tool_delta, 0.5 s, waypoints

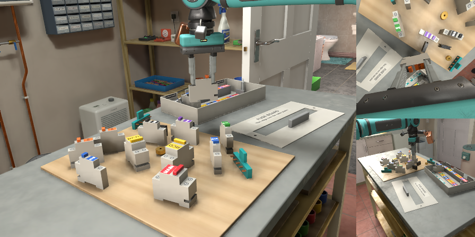R 56 212 856, -1 100 -1, -99 -1 -14, 42. Base. Camera 377, -2 35 94, 100 6 0

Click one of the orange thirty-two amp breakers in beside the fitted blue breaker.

R367490501501500578490
